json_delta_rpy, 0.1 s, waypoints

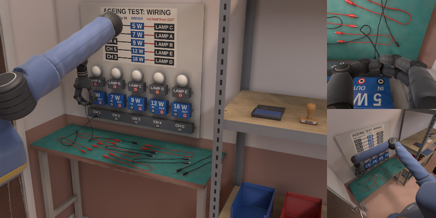R 851 76 193, 8 0 -100, 2 100 0, 0, tips 0 -12 159, 15 5 160, -15 14 160. Base. Camera -706 -1167 817, 86 41 -32, 43 -90 0

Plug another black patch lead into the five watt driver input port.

{"arm": {"position": {"x": 0.5, "y": 0.1, "z": 0.3}, "thumb": {"thumb_x": 0.0, "thumb_y": 6.1, "thumb_z": -4.1}, "index": {"index_x": 0.0, "index_y": -4.6, "index_z": -2.3}, "middle": {"middle_x": 0.0, "middle_y": -6.5, "middle_z": -3.1}}, "base": {"forward": 0.0, "left": -0.1, "turn_left": 0.0}}
